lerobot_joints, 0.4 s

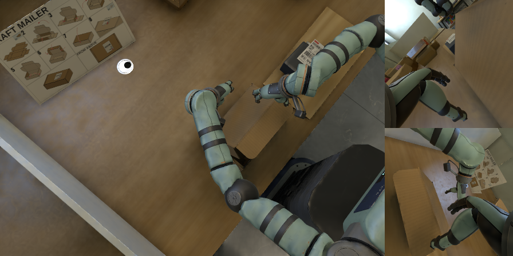R joints 75 40 -55 111 100 -112 91, 448 -38 242, -23 -12 -97, 87 42 -26, 70, tips 13 -2 104, 18 81 105, 3 80 106. L joints 70 18 -45 45 113 -84 -36, 583 17 116, -5 0 -100, -5 100 0, 70, tips 13 2 105, 17 -81 106, 3 -81 105. Torso joints 256. Base. Camera 417 379 1422, 13 -17 -98, -77 -64 0
{"right_j1.pos": 75.0, "right_j2.pos": 39.6, "right_j3.pos": -54.9, "right_j4.pos": 111.1, "right_j5.pos": 99.9, "right_j6.pos": -111.7, "right_j7.pos": 90.5, "right_grip.pos": 87, "right_thumb_x.pos": 13.2, "right_thumb_y.pos": -2.4, "right_thumb_z.pos": 104.1, "right_index_x.pos": 17.6, "right_index_y.pos": 80.6, "right_index_z.pos": 105.4, "right_middle_x.pos": 3.4, "right_middle_y.pos": 80.3, "right_middle_z.pos": 105.7, "left_j1.pos": 70.1, "left_j2.pos": 18.5, "left_j3.pos": -45.2, "left_j4.pos": 45.5, "left_j5.pos": 112.6, "left_j6.pos": -84.0, "left_j7.pos": -35.8, "left_grip.pos": 87, "left_thumb_x.pos": 12.6, "left_thumb_y.pos": 2.1, "left_thumb_z.pos": 104.6, "left_index_x.pos": 17.4, "left_index_y.pos": -81.3, "left_index_z.pos": 105.5, "left_middle_x.pos": 3.3, "left_middle_y.pos": -80.6, "left_middle_z.pos": 105.3, "t1.pos": 255.9, "forward.pos": 0.0, "left.pos": 0.0, "turn_left.pos": 0.0}

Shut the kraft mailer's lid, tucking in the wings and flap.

{"right_j1.pos": 76.4, "right_j2.pos": 38.6, "right_j3.pos": -55.9, "right_j4.pos": 109.1, "right_j5.pos": 101.8, "right_j6.pos": -112.4, "right_j7.pos": 91.6, "right_grip.pos": 87, "right_thumb_x.pos": 13.1, "right_thumb_y.pos": -2.3, "right_thumb_z.pos": 104.1, "right_index_x.pos": 17.6, "right_index_y.pos": 80.6, "right_index_z.pos": 105.8, "right_middle_x.pos": 3.4, "right_middle_y.pos": 80.4, "right_middle_z.pos": 105.7, "left_j1.pos": 70.0, "left_j2.pos": 18.4, "left_j3.pos": -45.2, "left_j4.pos": 45.5, "left_j5.pos": 112.4, "left_j6.pos": -83.8, "left_j7.pos": -36.1, "left_grip.pos": 87, "left_thumb_x.pos": 12.7, "left_thumb_y.pos": 2.1, "left_thumb_z.pos": 104.7, "left_index_x.pos": 17.4, "left_index_y.pos": -81.2, "left_index_z.pos": 105.5, "left_middle_x.pos": 3.3, "left_middle_y.pos": -80.5, "left_middle_z.pos": 105.3, "t1.pos": 255.9, "forward.pos": 0.0, "left.pos": 0.1, "turn_left.pos": 0.0}
